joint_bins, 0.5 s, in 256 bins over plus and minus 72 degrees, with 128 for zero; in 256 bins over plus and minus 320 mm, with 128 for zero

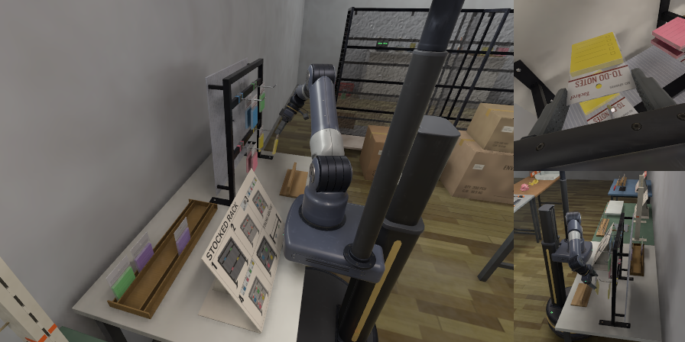R joints 72 56 53 30 87 -78, 336 -480 233, 41 38 -83, -8 92 38, 81. Torso joints 510. Base. Camera 87 706 749, 25 -81 -53, -95 -30 1

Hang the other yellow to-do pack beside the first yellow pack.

121 127 118 111 137 147 178 128 128 128 128
